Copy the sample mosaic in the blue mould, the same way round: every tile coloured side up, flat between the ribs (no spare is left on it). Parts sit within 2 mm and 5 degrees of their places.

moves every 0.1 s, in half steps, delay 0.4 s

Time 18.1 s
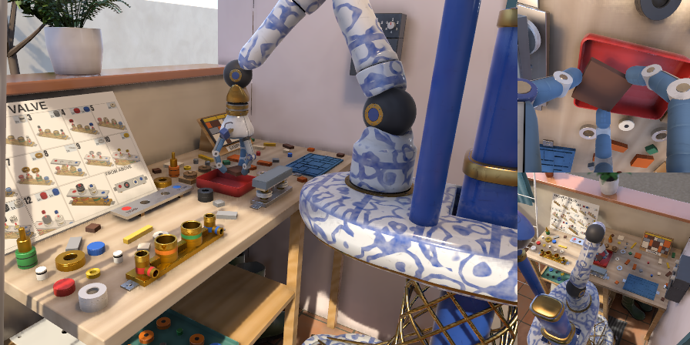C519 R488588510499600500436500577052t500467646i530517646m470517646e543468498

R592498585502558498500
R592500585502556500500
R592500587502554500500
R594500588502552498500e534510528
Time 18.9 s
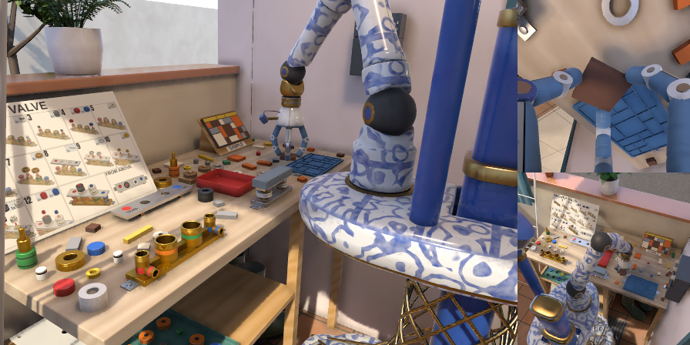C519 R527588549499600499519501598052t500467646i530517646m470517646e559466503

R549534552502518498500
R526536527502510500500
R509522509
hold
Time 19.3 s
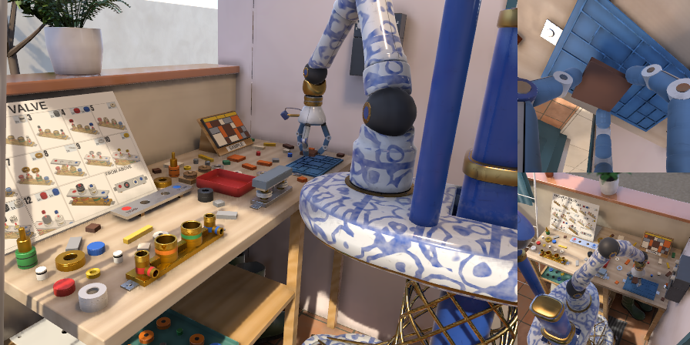C519 R546590567499600499547501588052t500467646i530517646m470517646e566470511

R498500500
hold
hold
hold
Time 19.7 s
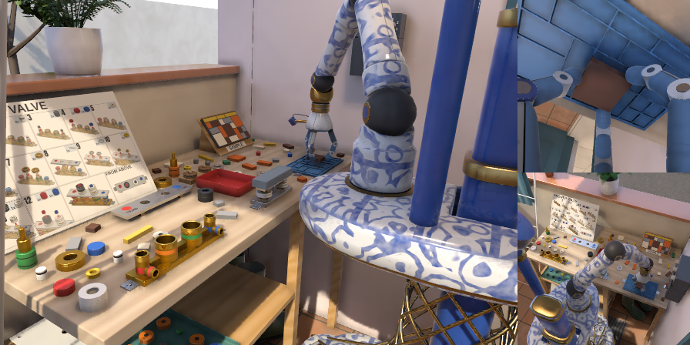C519 R551596572499600499553501585052t500467646i530517646m470517646e567474518

R501502504500502498500
R503504508
R503510506500502500500
R502516502
R500516500
R498512500
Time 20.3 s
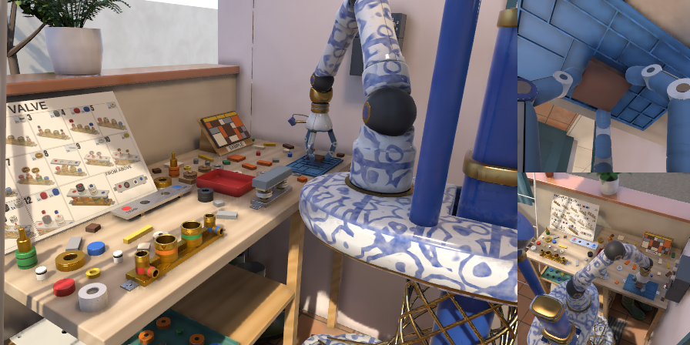C519 R551597572500600500553500585052t500467646i530517646m470517646e567475518

hold
hold
hold
Rt500503499i495498499m505498499
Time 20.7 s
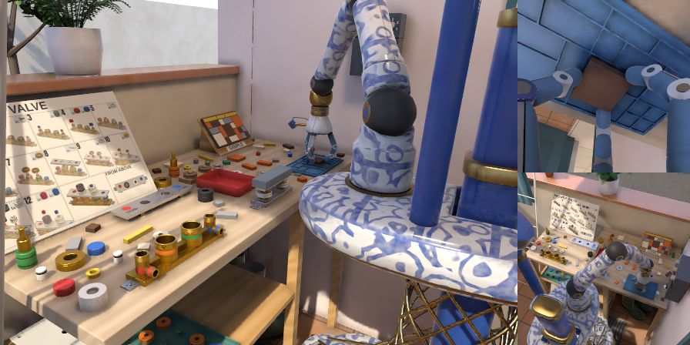C519 R551599573500600500554500584052t500467646i530517646m470517646e567476520

Rt500501500i499500500m501500500
Rt500499500i501500500m499500500
Rt500498500i501501500m499501500
Rt500497500i502501500m498501500
hold
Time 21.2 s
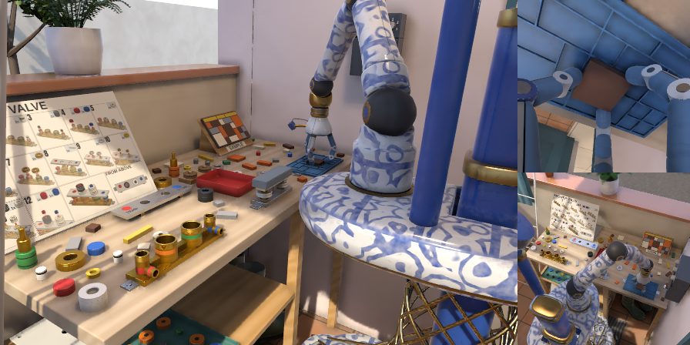C519 R551600573500600500554500584052t500467646i530517646m470517646e566477520

Rt500498500
Ri501501500m499501500
Rt500498500
hold
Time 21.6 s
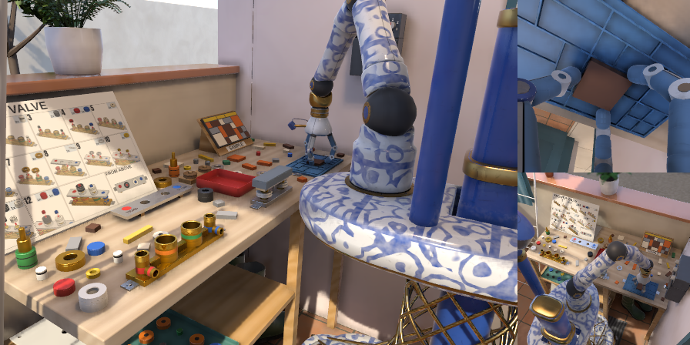C519 R551600573500600500554500584057t500464646i532518647m468518647e566477520

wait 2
R496478501500498500500t500499500i501501500m499501500
R486454502500494500500
R449448509500474500500
R407456516500450500500e480502501
R378472520500426500500
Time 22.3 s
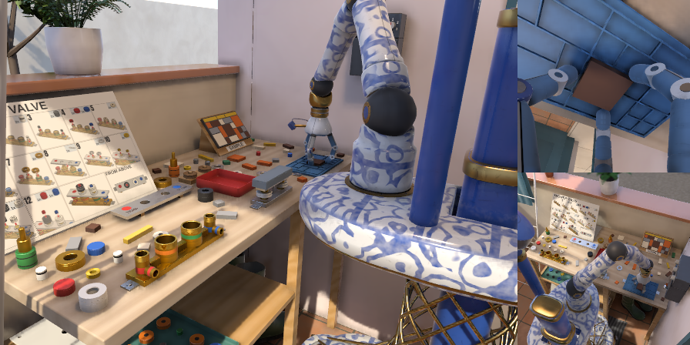C519 R551600573500600500554500584061t500461646i534519647m466519647e566477520

R370486521500412500500
R366496522500402500500
R366500522500398500500
R364502522500398500500
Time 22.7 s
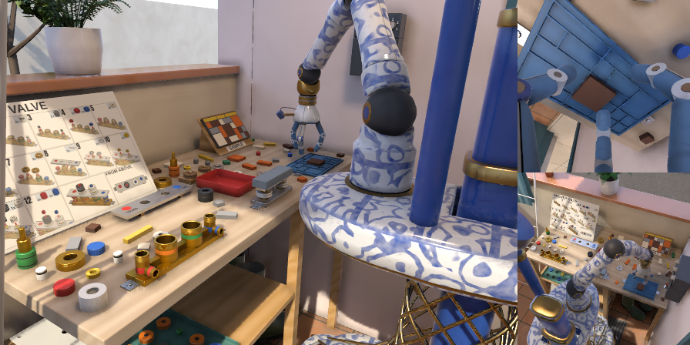C519 R538590575500600500530500595063t500461646i534520647m466519647e564474517

R366504522500404502500
R374512521500418502500
R385520517500434502500
R419532513502458502500e452568520
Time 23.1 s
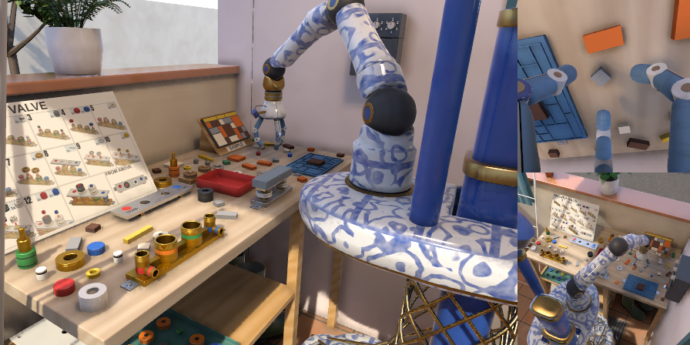C519 R509589580501600500459501591063t500461646i534520647m466519647e555483525

R455536508502478502500
R482524504
hold
hold
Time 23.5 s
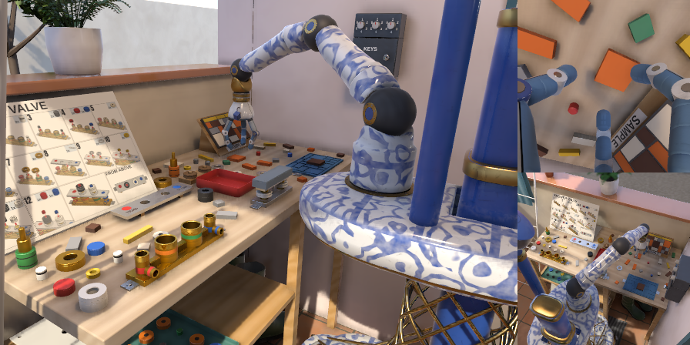C519 R484592583500600499417501556063t500461646i534520647m466519647e541499532

hold
hold
R504506501
R506514503
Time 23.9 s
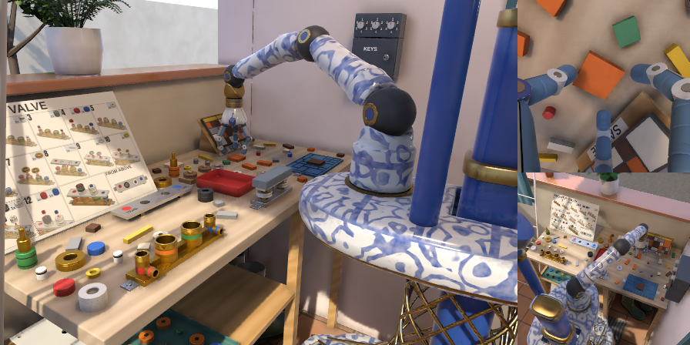C519 R480596584500600500414500551063t500461646i534520647m466519647e537506533

R506522503
R504524501
R502522500
R500516500
R500508500
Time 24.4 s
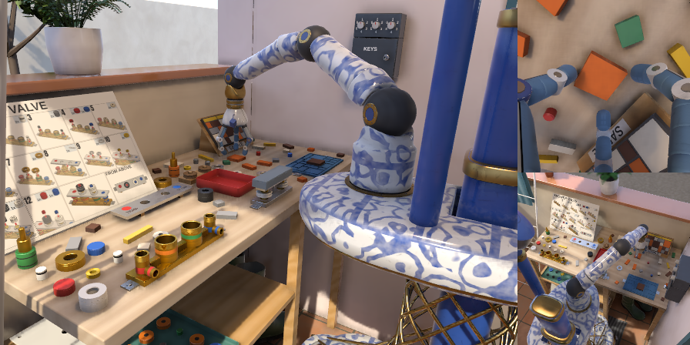C519 R481598584500600500414500551063t500461646i534520647m466519647e538506534

hold
hold
R500500500t500502500i497499500m503499500
Rt500508500i492496500m508496500
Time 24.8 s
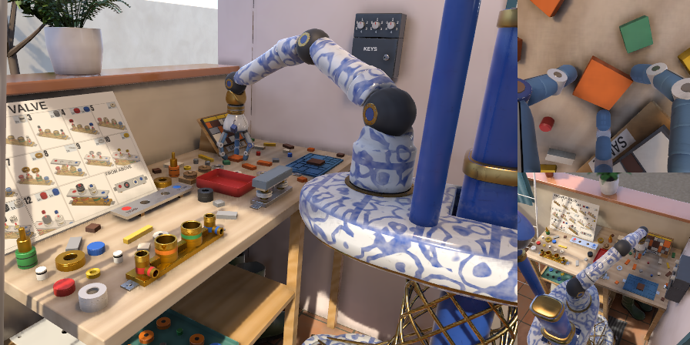C519 R481602585500600500414500551063t500461646i534520647m466519647e537508535

Rt500506501i496498500m504498500
Rt500503500i495497499m505497499
Rt500504498i491495497m509495497
Rt500505498i490494497m510495497
Rt500508498i488494497m512494497
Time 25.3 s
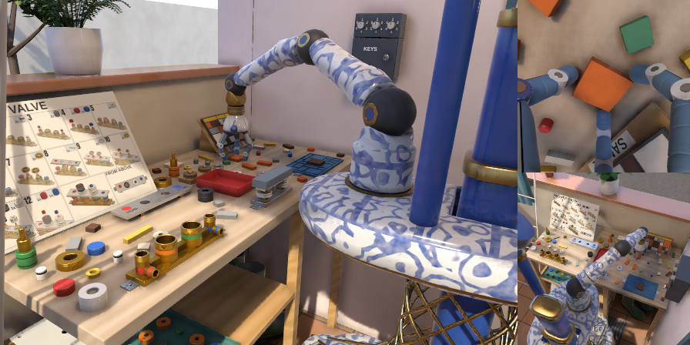C519 R481603585500600500414500551058t500463646i532519647m468518647e537508535

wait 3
R502482500
R506464501
R525448503
R547444504
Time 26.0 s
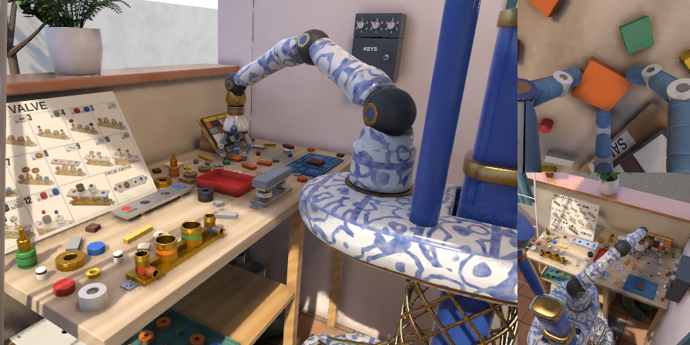C519 R481603585500600500414500551052t500466646i530517647m470517647e537508535

R580452508
R608466512
R625480514e584452497
R629492513
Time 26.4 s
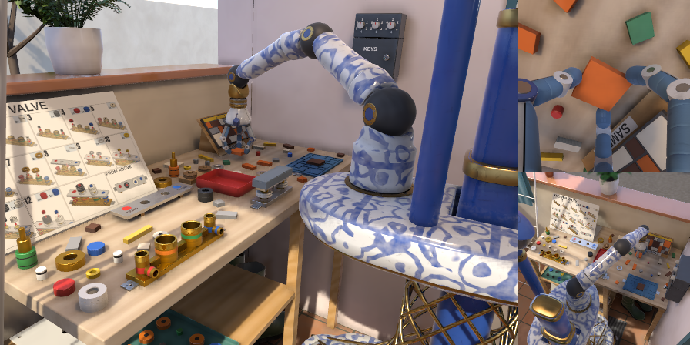C519 R485595585500600500414500551052t500466646i530517647m470517647e540504534

R629498515498502498500
R629500513
R629502513
R627504514
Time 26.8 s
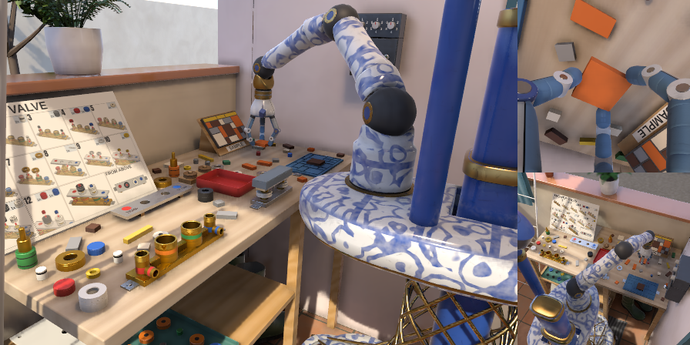C519 R507589588499600500414499551052t500466646i530517647m470517647e555492532

R619514513
R604524511500502498500e557506501
R572532509e539514507
R539534505
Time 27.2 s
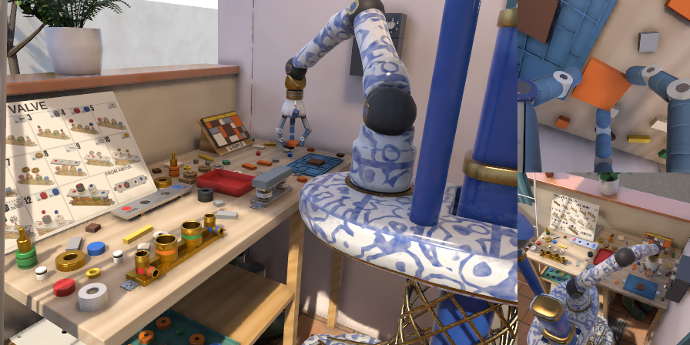C519 R535589591500600500415500552052t500466646i530517647m470517647e570486530

R514524500500500500500
Ri488496497m512496497
hold
hold
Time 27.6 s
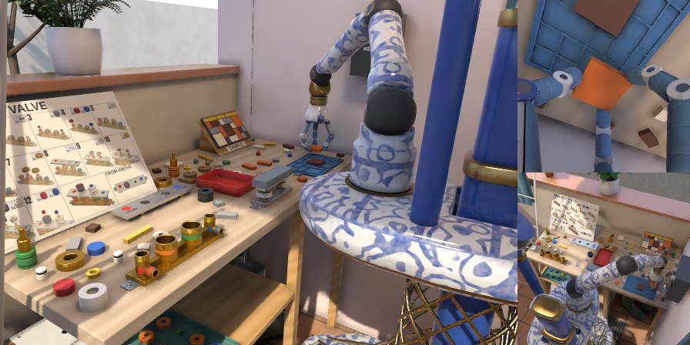C519 R554594593500600500415500553052t500466646i530517647m470517647e581487530

R500508500
R502516500
R502516500
R500512500
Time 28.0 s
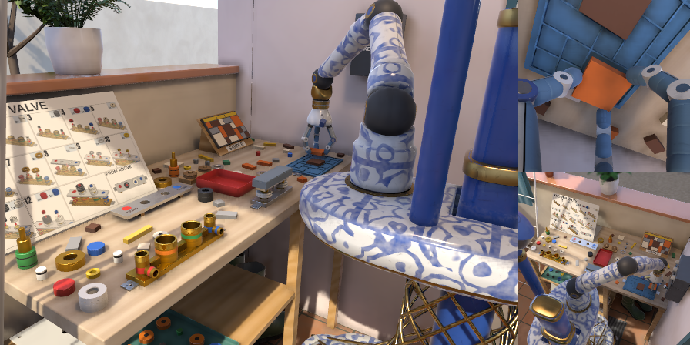C519 R555597593500600500415500553052t500467646i530517647m470517647e582488531

R500506500
hold
hold
Rt500503499i494498498m506497498
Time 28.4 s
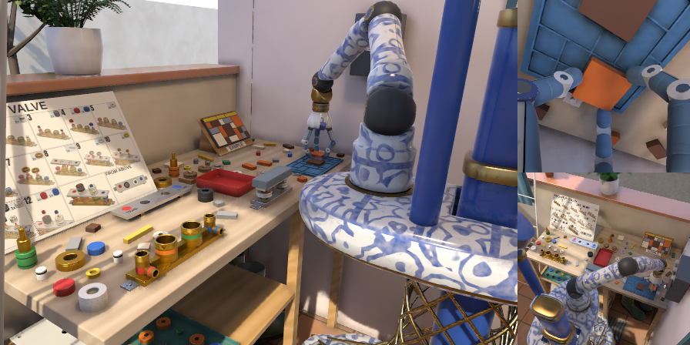C519 R555600593500600500415500553052t500467646i530517647m470517647e582489532

Rt500500499i499500500m500499500
Rt500499500i501500500m499500500
Rt500498500i501501500m499501500
Rt500498500i502501500m499502500
Rt500498500i502502500m498502500
Ri502502500
Ri502502500
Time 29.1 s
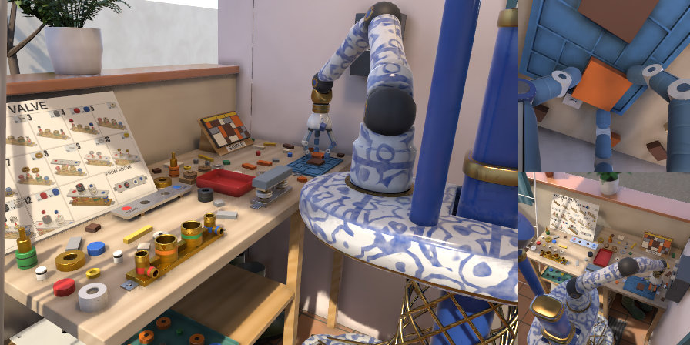C519 R555600593500600500415500553055t500465646i531518647m468517647e582490532

Ri502503500
hold
Ri502503500
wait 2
R496478499t500494501i507506501m495503500
R487456496500498500500t500493501i508507501
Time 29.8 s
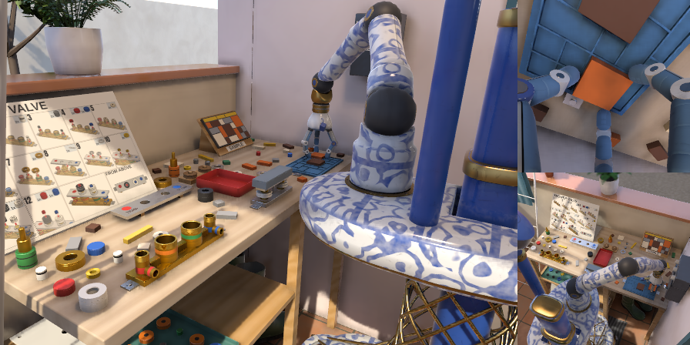C519 R555600593500600500415500553060t500463646i533518646m466519647e582490532

R452446486500490500500t500494500i505503500
R414452477500482500500i500499500
R387468470500474498500
R376484466498470498500
R372494464500466500500
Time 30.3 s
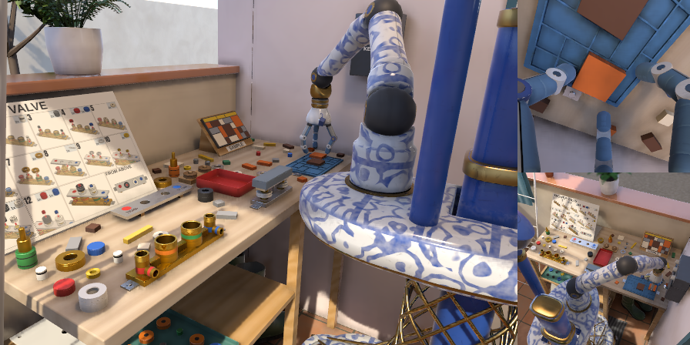C519 R553594592500600500414500552071t500458647i539524647m463522647e582487530

R372498464500462502500
R370500465500460502500
R371500467500458500500e439530514
R370500465500456500500
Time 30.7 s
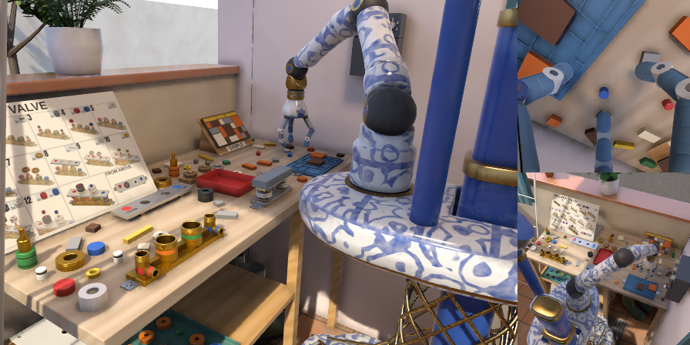C519 R529588586501600500406501534072t500456646i538522647m462522647e572484528

R372500464500456500500
R370500465500456502500
R370500465500456502500
R373500466500458502500
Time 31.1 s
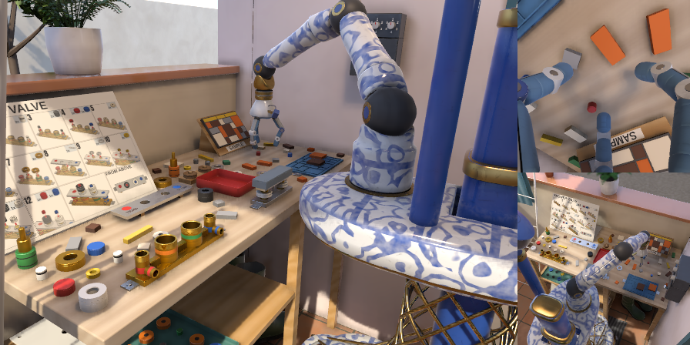C519 R502588578501600500400501505072t500456646i538522647m462522647e559488530

R370500465500460502500
R370500465502464502500
R373502466502468502500
R381510469503472504500
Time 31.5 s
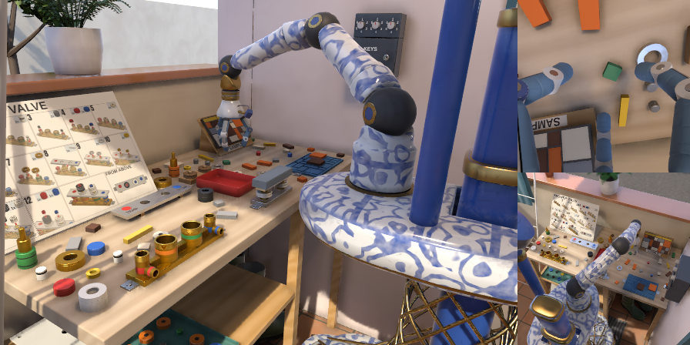C519 R474588571501600499404500472072t500456646i538522647m462522647e542497531

R394520474505478505500
R425530480507486507500
R454536488507492507500
R480524499
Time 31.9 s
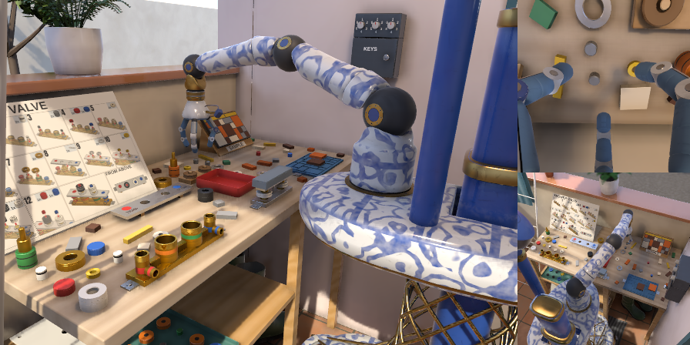C519 R448589563500600499414500449072t500456646i538522647m462522647e521512526

R492510501
R498502500
hold
hold
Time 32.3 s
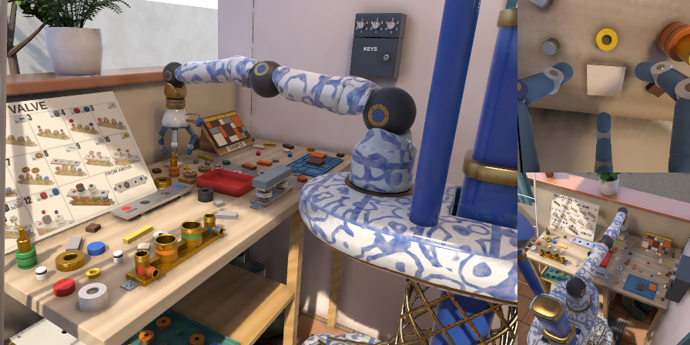C519 R434595559496600502420498440072t500456646i538522647m462522647e506529516

R502512502
R504526503500502500500
R503530506
R502526502
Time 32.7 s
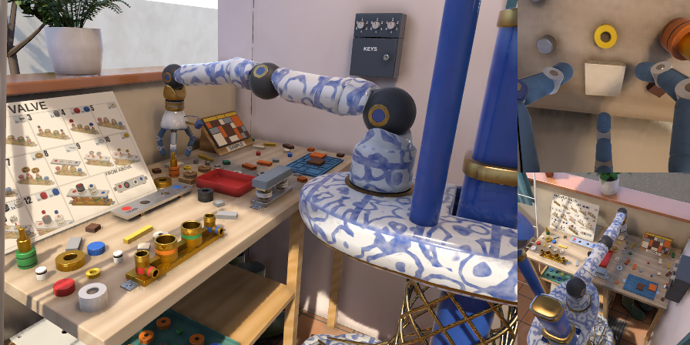C519 R433596559496600503420498440072t500456646i538522647m462522647e506530515

R500516500
R500508502
R504502499498500498500
R509500495497500496500
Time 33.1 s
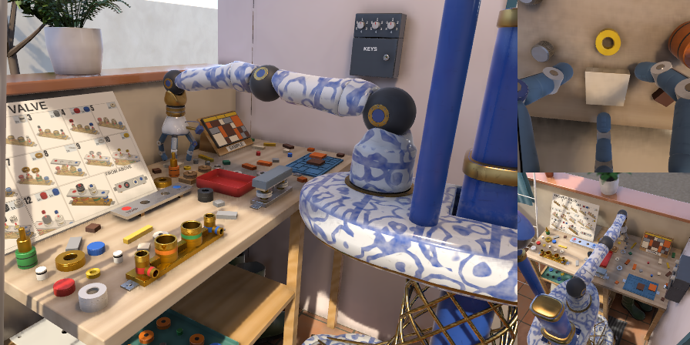C519 R434601560496600503419498441072t500456646i538522647m462522647e506532516

R513498492497500494500
R517498492497500494500
R517500492497500496500
R517498492498500498500
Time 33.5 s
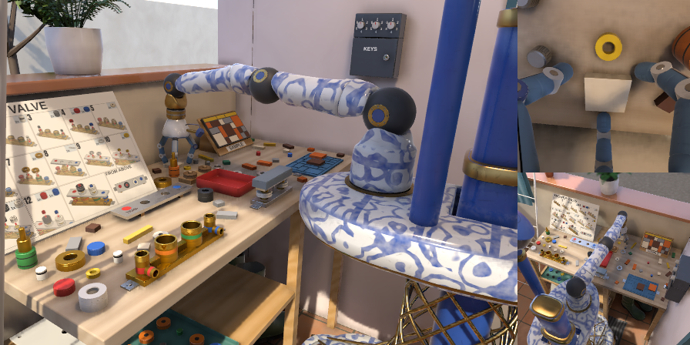C519 R434602559497600502419498441072t500456646i538522647m462522647e506533516

R509490495
R502478500
R498482500
hold
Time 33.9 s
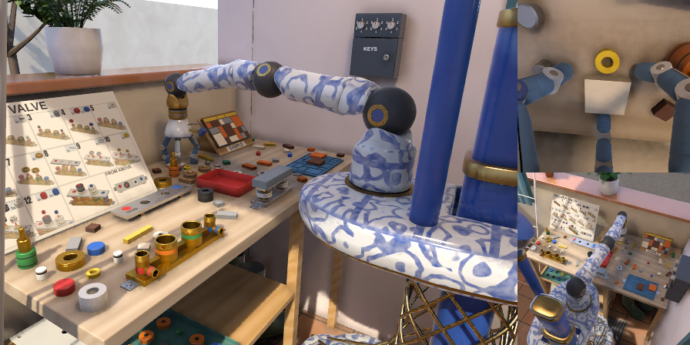C519 R438602558500600501419500441072t500456646i538522647m461522647e508529518

hold
R500484500t500501500i498499499m502499499
R498468500500492500500
R490468499500464500500t500505500i493496499m507496499
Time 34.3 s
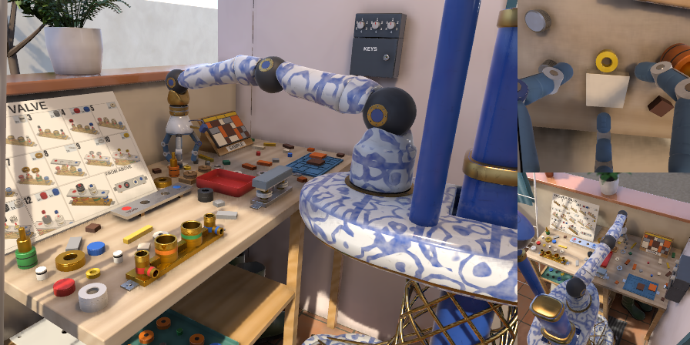C519 R438599557500600500419500441072t500456646i538522647m461522647e509526519

R484482498502438500500t500500501i500499500m501500500
R486504500502440500500t500504500i496497500m505497500
R490518499500456502500t500501500i500500501m500500501
R496518501500478502500
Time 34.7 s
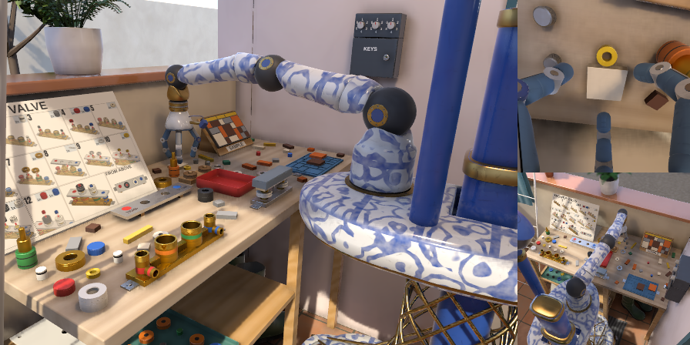C519 R438595557500600500422500437069t500457646i537521646m463521646e509525518

R500508500502492500500i501501500
hold
hold
R498514500
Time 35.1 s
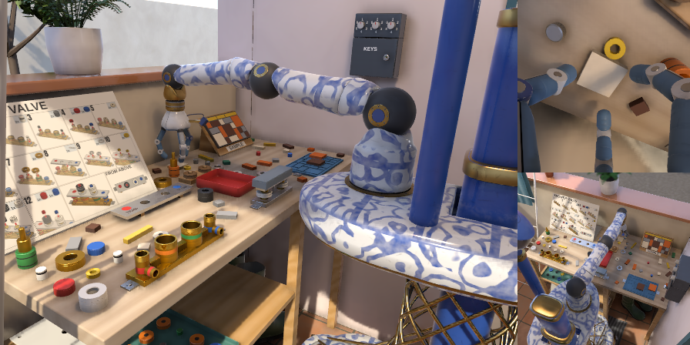C519 R435596557499600500451499413062t500460647i534519647m466520647e506530515

R496526501500500502500
R498530500
R500522502
R500512502
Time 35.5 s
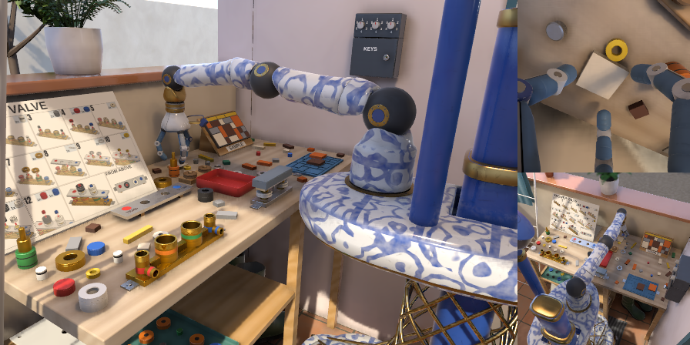C519 R435597557499600501453501412064t500460647i534520646m466520647e506529516

hold
hold
Rt500503500i498499500m503498499
Rt500508500i493496500m508495499
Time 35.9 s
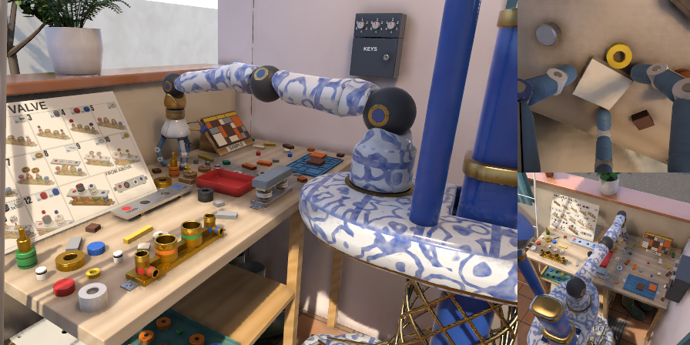C519 R435603557498600501453500412064t500460647i535520646m466520647e506532516

Rt500509500m507496500
Rt500504499i495497499m505497499
Rt500504498i492495497m508496497
Rt500505498i490495497m510495497
hold
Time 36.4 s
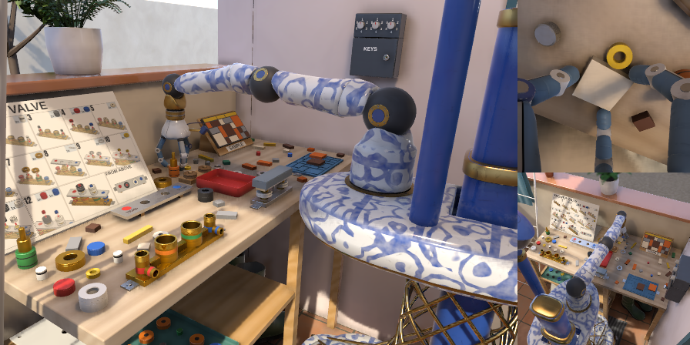C519 R435603557498600501453500412056t500465647i532518646m469518646e506532516

hold
R500484500
R504464499500502500500
R520448499498512498500
R542440498497526496500e547426536
R568448497498544498500e579398548
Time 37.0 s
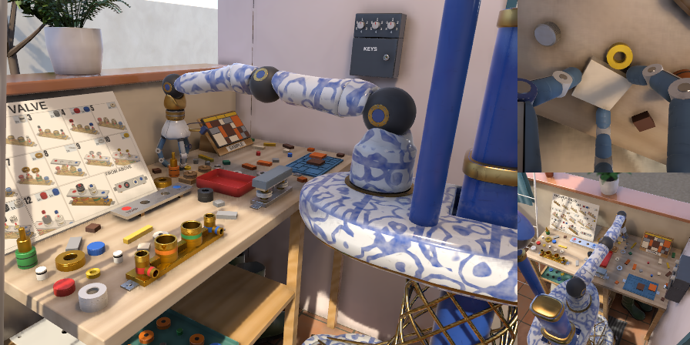C519 R435603557498600501453500412053t500466646i531517646m470516646e506532516

R592460496498560500500
R612478495498576500500
R622488494498590500500
R624496494498600498500
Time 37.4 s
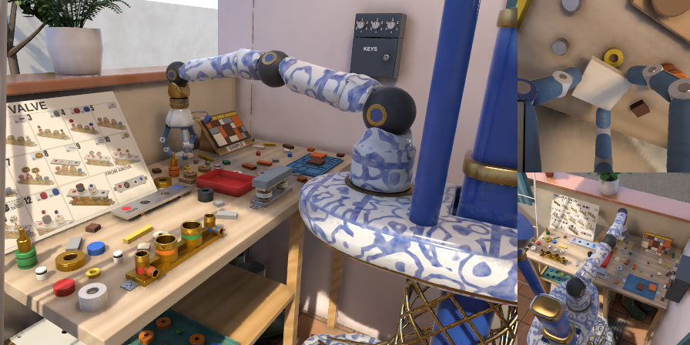C519 R440592557500600501441500419053t500466646i531517646m470516646e511522520

R618498495498604498500
R610500496498602500500
R608500496498602500500e555442475
R606500496498602498500
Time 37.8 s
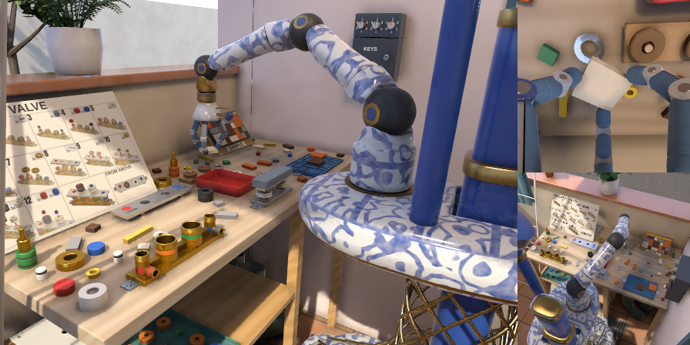C519 R466588556499600501404500473053t500466646i531517646m470516646e536494525

R604500496498600498500
R602498495498602500500
R604498494498602500500
R606500496498600500500
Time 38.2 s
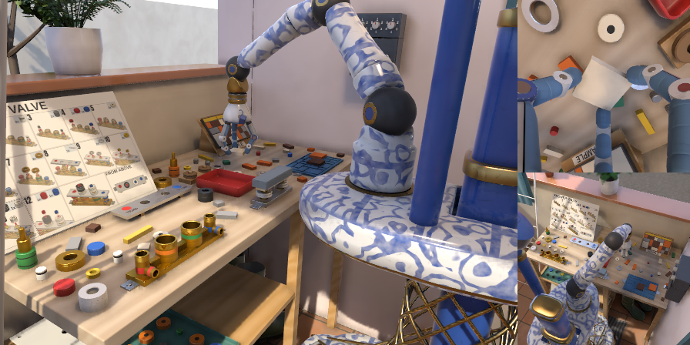C519 R486588555499600501407499538053t500466646i531517646m470516646e545483521

R612500495500598498500
R616500495500596498500
R618502495500592498500
R616512495500582498500e536486483
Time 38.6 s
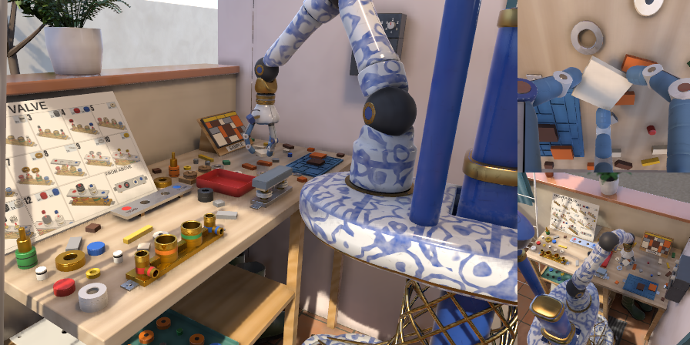C519 R508588555499600500457500590053t500466646i531517646m470516646e553473513

R608524494500568500500
R578534496500546500500
R542538498498524498500i490497498m509496497
R516528500
